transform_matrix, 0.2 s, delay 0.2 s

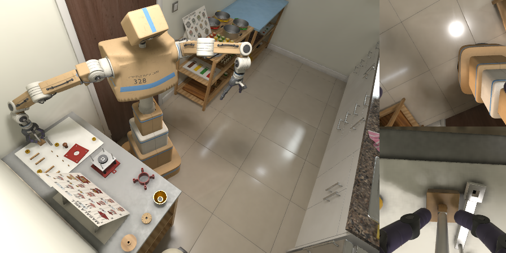R -70 -733 53, 0 0 -100, -43 90 0, 24, tips 0 -21 146, 0 20 146. L 385 414 403, 0 0 -100, 0 -100 0, 126, tips 0 75 146, 0 -74 147. Base. Camera 1031 -376 1305, -48 38 -79, 50 86 10
right matrix: -0.902 -0.431 -0.001 -0.070 -0.431 0.902 0.000 -0.733 0.000 0.000 -1.000 0.053; gripper: 0.024; thumb: 0.000 -0.021 0.146; index: 0.000 0.020 0.146
left matrix: 1.000 -0.001 -0.002 0.385 -0.001 -1.000 0.001 0.414 -0.002 -0.001 -1.000 0.403; gripper: 0.126; thumb: 0.000 0.075 0.146; index: 0.000 -0.074 0.147
base: 0.000 0.000 0.000

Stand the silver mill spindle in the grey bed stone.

right matrix: -0.902 -0.432 0.000 -0.069 -0.432 0.902 -0.002 -0.734 0.001 -0.002 -1.000 0.050
left matrix: 1.000 0.000 -0.003 0.385 0.000 -1.000 0.001 0.414 -0.003 -0.001 -1.000 0.403
